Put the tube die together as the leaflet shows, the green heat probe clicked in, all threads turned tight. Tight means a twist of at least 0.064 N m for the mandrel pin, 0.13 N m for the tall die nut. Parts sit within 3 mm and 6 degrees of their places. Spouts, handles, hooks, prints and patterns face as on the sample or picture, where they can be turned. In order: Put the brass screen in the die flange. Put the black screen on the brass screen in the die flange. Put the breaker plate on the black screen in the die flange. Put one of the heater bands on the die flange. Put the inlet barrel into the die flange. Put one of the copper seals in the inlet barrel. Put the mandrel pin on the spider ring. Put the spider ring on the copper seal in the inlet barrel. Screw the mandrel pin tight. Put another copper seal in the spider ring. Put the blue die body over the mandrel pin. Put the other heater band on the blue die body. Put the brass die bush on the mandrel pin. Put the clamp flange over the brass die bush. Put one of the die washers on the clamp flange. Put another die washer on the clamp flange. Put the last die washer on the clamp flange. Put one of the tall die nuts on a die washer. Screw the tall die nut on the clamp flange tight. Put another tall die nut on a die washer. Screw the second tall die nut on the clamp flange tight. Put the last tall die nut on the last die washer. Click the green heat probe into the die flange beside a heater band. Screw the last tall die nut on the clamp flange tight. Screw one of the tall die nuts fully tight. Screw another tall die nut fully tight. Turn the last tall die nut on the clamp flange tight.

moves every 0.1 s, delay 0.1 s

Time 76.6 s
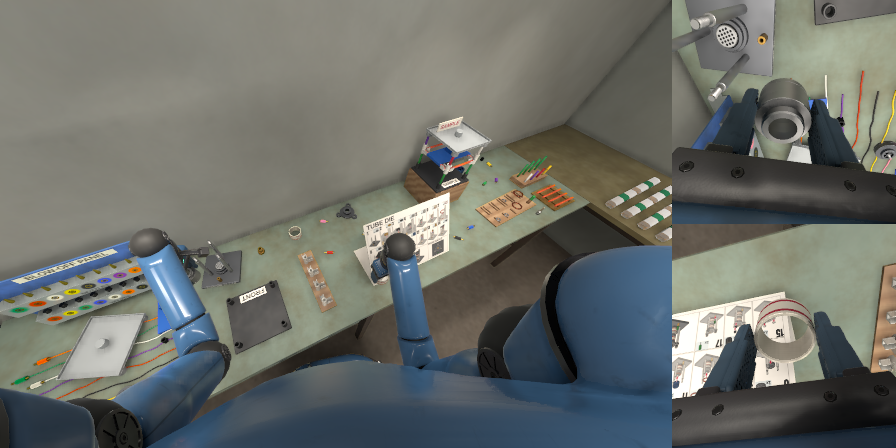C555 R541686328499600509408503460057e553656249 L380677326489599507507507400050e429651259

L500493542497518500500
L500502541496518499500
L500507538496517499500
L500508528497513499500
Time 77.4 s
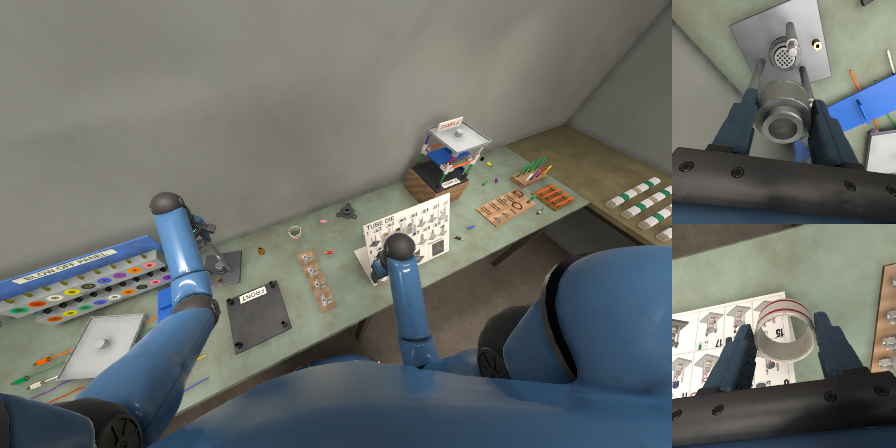C555 R541686328499600509408502460057e553656249 L380679351493600502468499405050e421637281

L500498499
hold
hold
L500504500
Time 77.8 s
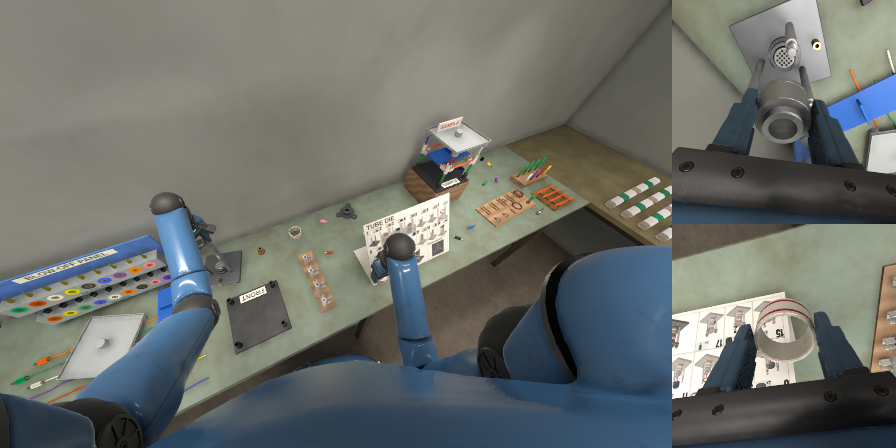C555 R541686328499600509408503460057e553656249 L380679351493600502468499405050e421638281

L501512500
L501524499
L501533499
L500538499
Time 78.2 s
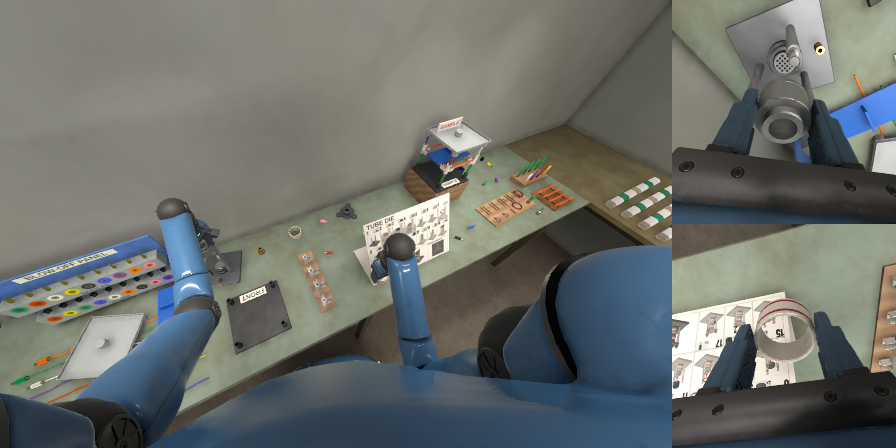C555 R541686328499600509408502460057e553656249 L380687352493600502468499405050e421638281

L500539499
L500539499
L501536500
L501527500
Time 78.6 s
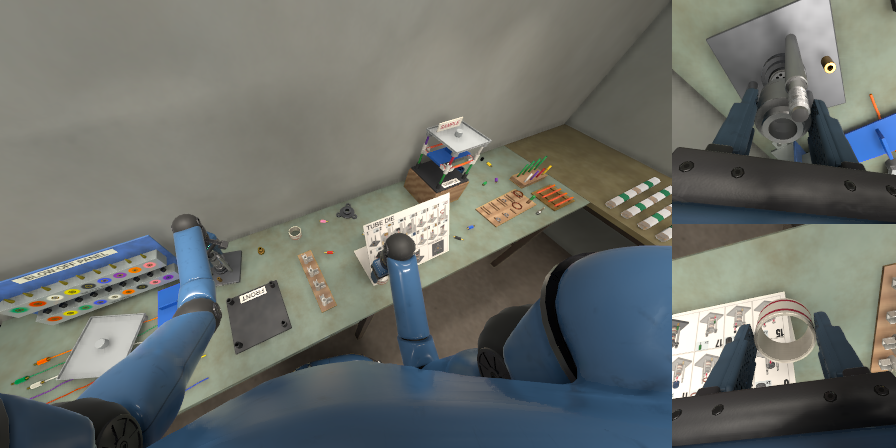C555 R541686328499600509408503460057e553656249 L380705351493600502468499405050e421639280

L500517500
L500511499
L500507499
L501503499
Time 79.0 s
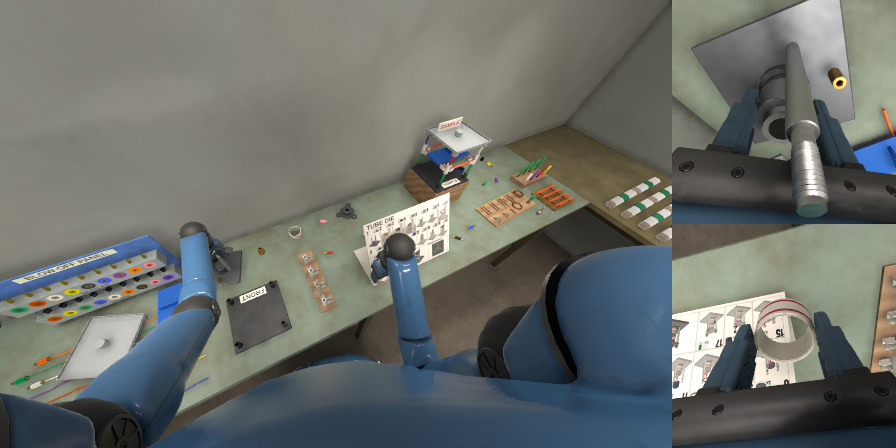C555 R541686328499600509408502460057e553656249 L380713351493600502468499405050e421638281

hold
hold
L500501500500500500510
L500501500500500500505
hold
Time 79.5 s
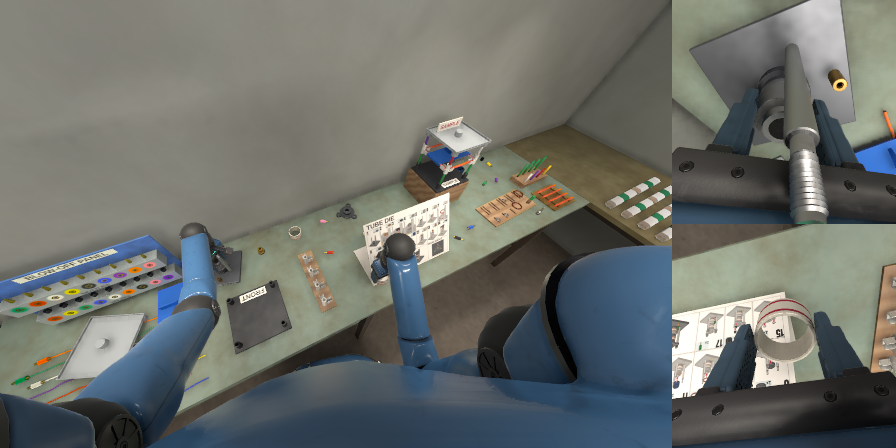C555 R541686328499600509408502460057e553656249 L380714352493600502468500405050e420638282

hold
hold
hold
hold
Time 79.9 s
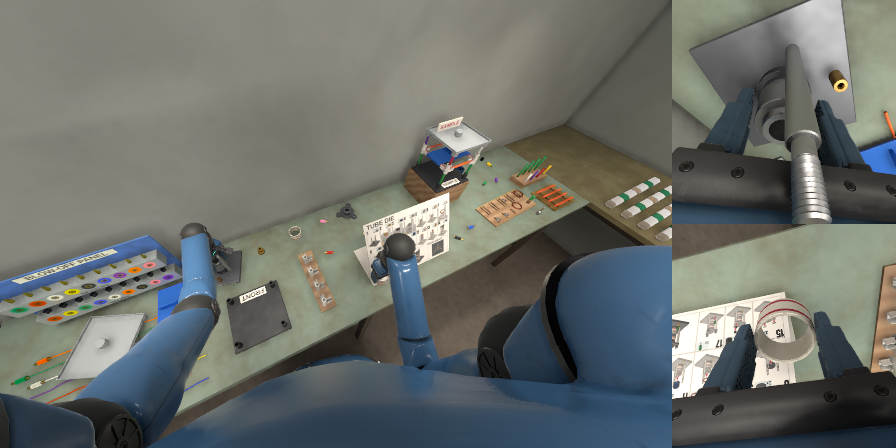C555 R541686328499600509408502460057e553656249 L380714351493600502468500405055e421637281

hold
L500496500
L500491500
L500482500
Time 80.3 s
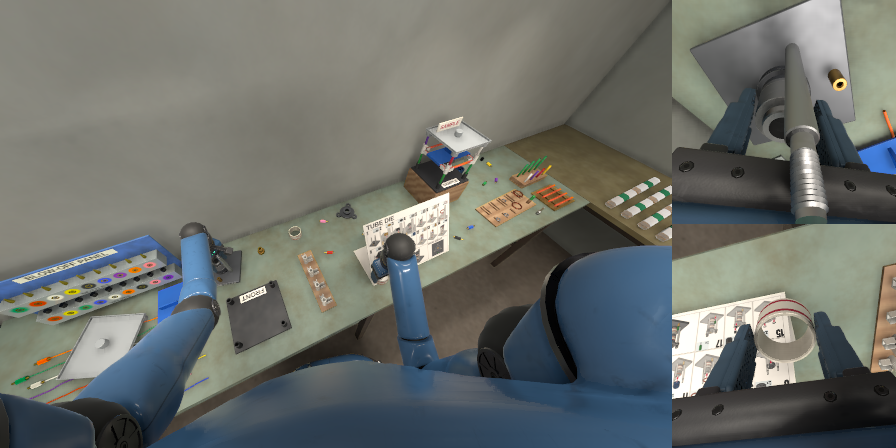C555 R541686328499600509408502460057e553656249 L380713352493600502468500405055e421638281

L500470499
L500460499
L500455500
L500454500
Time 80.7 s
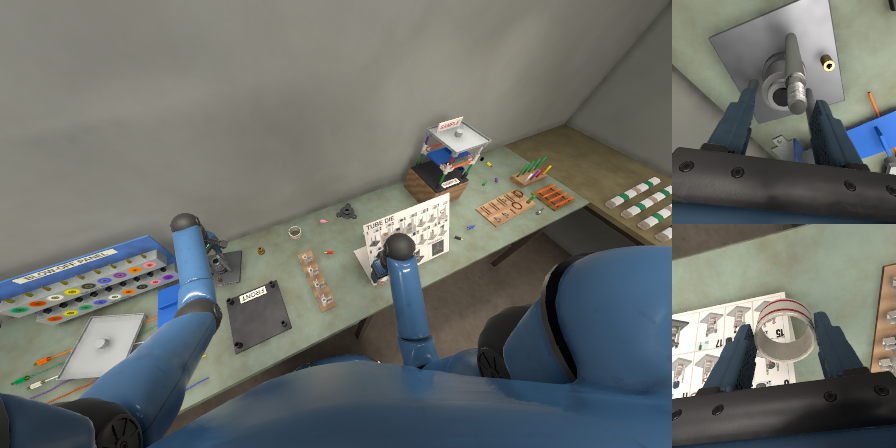C555 R541686328499600509408502460057e553656249 L380699351493600502468500405055e422639280

L500456500
L502465499499503499509
L505477498499509498500
L507485497498513497500
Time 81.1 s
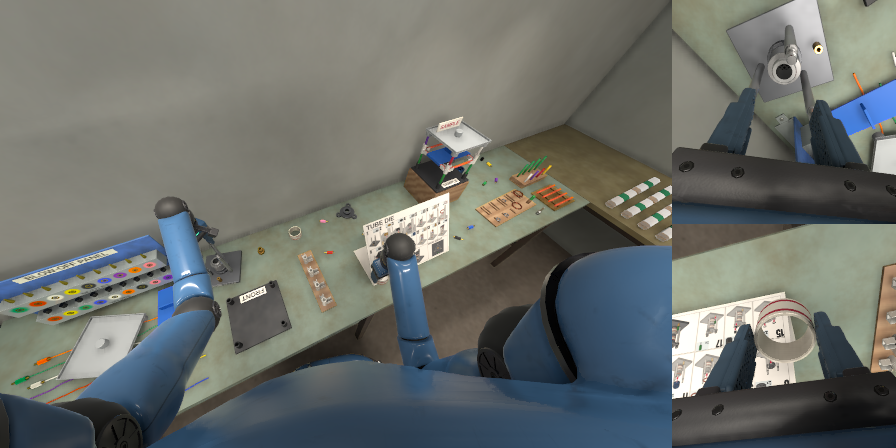C555 R541686328499600509408502460057e553656249 L380682351494600502465500406055e421638281

L508488496498515497500
L508489497498515497500
L507492497498512497500
L504494498499508498500
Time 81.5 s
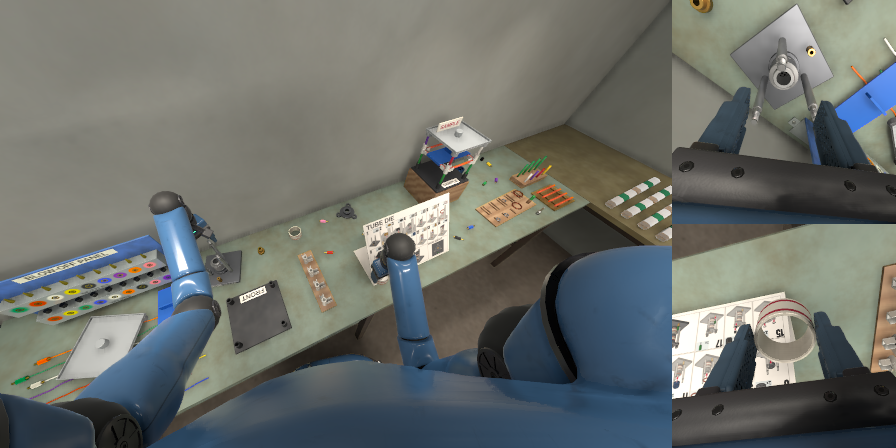C555 R541686328499600509408502460057e553656249 L384676350498600500445499416064e421638281

hold
hold
hold
hold
B500501501
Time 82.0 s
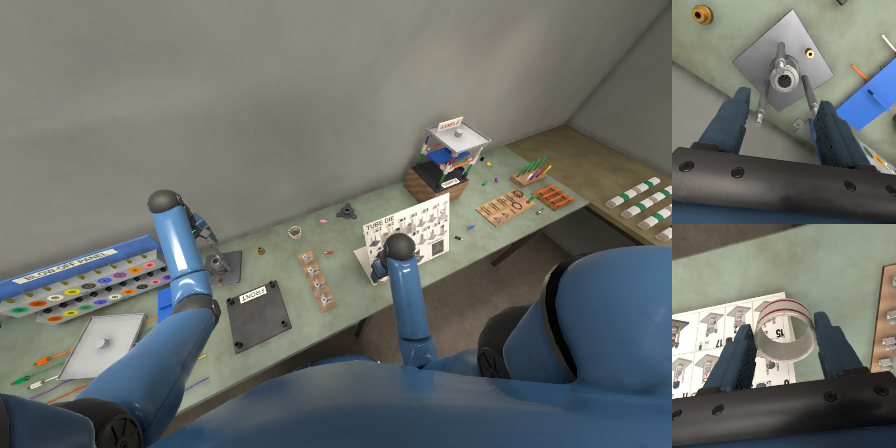C555 R541686328499600509408502460057e553656249 L384676350500600500441500419064e421638281

B502506510
B506515527
L498501500500500499500 B510524545
B512529556
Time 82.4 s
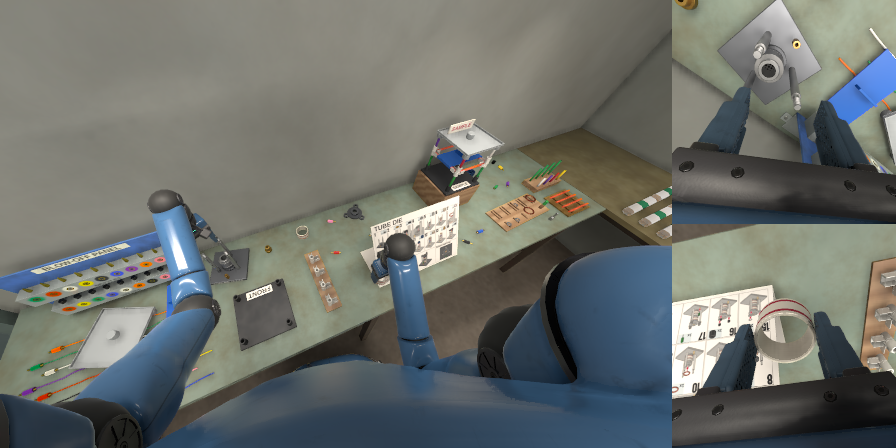C555 R540687329498600509408502460057e552656248 L383675350499600500441499419064e420638283

B512531558
B511529553
B509522542
B505512525
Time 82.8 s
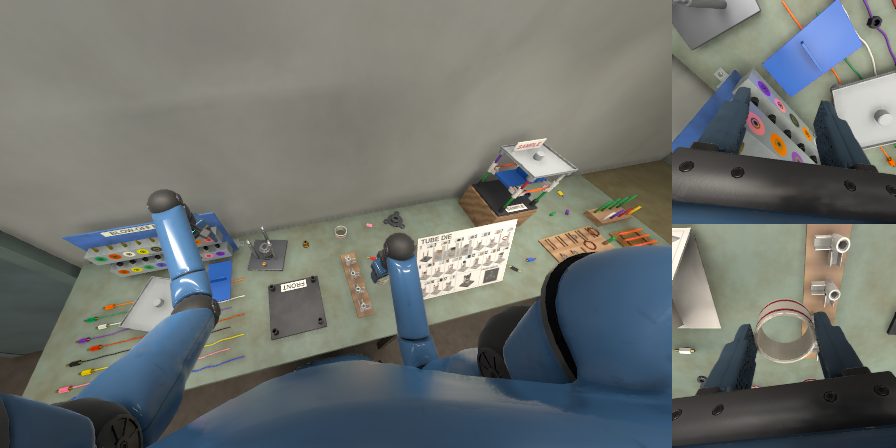C555 R542686328500600509408503460057e557656247 L386677349501600500441500419064e426637281

B502504512
B505506516
B511514533
B517523549
